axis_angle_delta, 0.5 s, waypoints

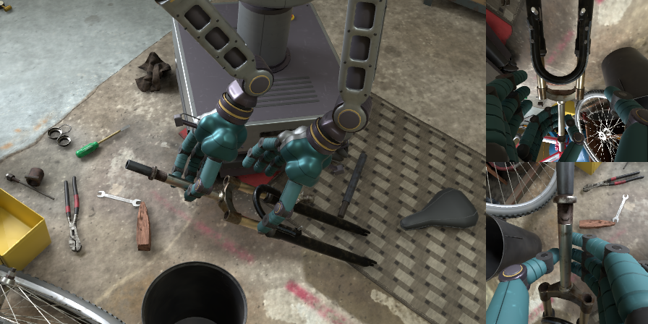R 537 -311 304, 18 -45 -88, -97 4 -22, 12, tips 0 -26 231, 37 13 234, 0 15 235, -37 17 235. L 591 -130 306, -8 -47 -88, 99 -17 0, 165, tips 0 98 232, 37 -95 235, 0 -95 235, -37 -95 235. Camera 1372 -420 1402, -62 18 -76, 20 98 7

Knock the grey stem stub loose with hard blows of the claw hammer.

right position: 0.0 0.1 0.4; rotation: -0.47 -0.88 0.01 0.3; gripper: 0.0; thumb: 0.0 1.7 -0.6; index: 0.0 -1.0 -0.4; middle: 0.0 -1.1 -0.4; ring: 0.0 -1.1 -0.4
left position: -1.7 -0.8 -3.2; gripper: 16.6; thumb: 0.0 0.1 0.0; index: 0.0 0.0 0.0; middle: 0.0 0.0 0.0; ring: 0.0 0.0 0.0
